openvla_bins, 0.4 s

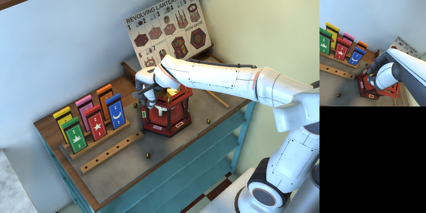R -42 -16 1192, 1 65 76, -46 -67 58, 5, tips 21 52 175, 34 77 178, 8 79 177, -14 58 83, -29 55 76. Base. Camera 1129, -2 -66 -75

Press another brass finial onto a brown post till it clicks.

120 94 150 131 101 101 0 128 128 128 128 128 128 128 128 128 128 128 128 128 128 128 128 128 128
